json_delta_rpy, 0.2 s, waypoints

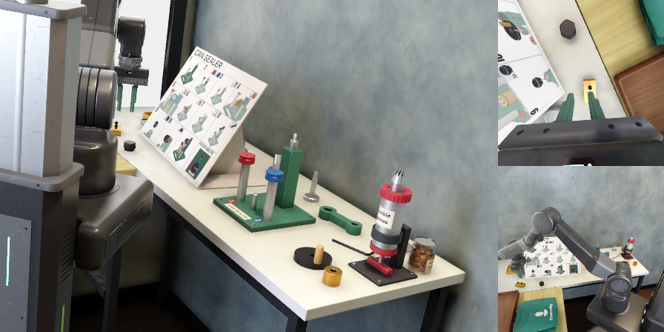R 684 144 87, -1 0 -100, -38 93 0, 26. Base. Camera -1194 -546 642, 93 15 -33, 21 -97 14

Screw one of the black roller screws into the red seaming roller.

{"arm": {"position": {"x": 24.2, "y": 28.0, "z": -7.2}, "rotation": {"roll": 0.1, "pitch": -0.3, "yaw": 16.4}}, "base": {"forward": -0.1, "left": -0.1, "turn_left": 0.0}}
